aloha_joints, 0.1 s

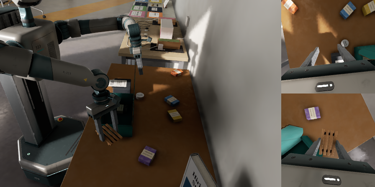R joints -52 141 39 96 106 -61 73, 675 -351 121, 18 -10 -98, -49 -87 0, 63. L joints 95 38 -83 102 84 -97 81, 654 206 148, 20 6 -98, 30 -95 0, 82. Torso joints 594. Base. Camera 943 -899 787, -20 78 -59, 96 28 5
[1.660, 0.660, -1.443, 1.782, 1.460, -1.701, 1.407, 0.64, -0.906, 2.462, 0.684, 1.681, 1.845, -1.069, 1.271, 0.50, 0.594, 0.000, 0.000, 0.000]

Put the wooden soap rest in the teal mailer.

[1.652, 0.704, -1.489, 1.654, 1.356, -1.663, 1.349, 0.64, -0.920, 2.483, 0.729, 1.737, 1.835, -1.035, 1.154, 0.45, 0.594, 0.000, 0.000, 0.000]
